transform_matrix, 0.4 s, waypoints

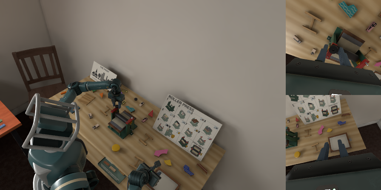R 452 -274 271, 65 25 -72, 36 -93 -1, 30. L 466 330 165, 0 -1 -100, 62 -78 1, 36. Base. Camera 125 -671 1298, 35 63 -69, 90 -44 5
right matrix: 0.671 0.357 0.650 0.452 0.251 -0.934 0.253 -0.274 0.698 -0.006 -0.716 0.271; gripper: 0.030
left matrix: 0.784 0.621 0.001 0.466 0.621 -0.784 -0.007 0.330 -0.004 0.006 -1.000 0.165; gripper: 0.036
base: 0.000 0.000 0.000

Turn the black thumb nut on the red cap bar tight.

left matrix: 0.382 0.924 0.005 0.466 0.924 -0.382 -0.006 0.330 -0.004 0.007 -1.000 0.165; gripper: 0.024
